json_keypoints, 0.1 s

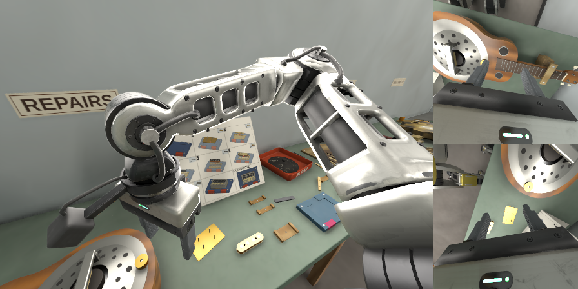R 289 -61 182, 0 0 -100, 84 55 0, 70. L 327 237 183, 0 0 -100, 15 99 0, 70. Base. Camera 117 -49 441, 75 -48 -45, -54 -84 0
{"right": {"points": [288.3, -61.1, 302.0, 250.8, -85.8, 181.9, 326.4, -36.6, 182.0]}, "left": {"points": [327.0, 236.8, 303.0, 333.6, 281.1, 183.0, 320.0, 192.6, 183.0]}, "base": [0.0, 0.0, 0.000]}

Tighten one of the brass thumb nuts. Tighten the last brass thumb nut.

{"done": true}
